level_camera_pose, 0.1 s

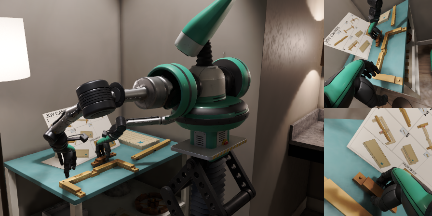R -293 646 1577, 0 100 1, -86 0 51, 23, tips 16 26 124, 21 65 126, 4 64 125, -13 61 122, -27 61 110. L -365 556 1223, 0 100 0, 0 0 -100, 60, tips 15 -9 124, 21 -84 125, 4 -85 126, -12 -85 121, -28 -87 109. Base. Camera 676, 0 23 97, 100 -1 0
R427661644500600501414500551023t500500500i500500500m500500500r500500500l500500500 L409639556500600500500500400060t500500500i500500500m500500500r500500500l500500500 B500500500

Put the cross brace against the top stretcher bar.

R427654641500600501409500542008t500515496i500491498m500497499r500497499 L409639556500600500500500400061l500501500
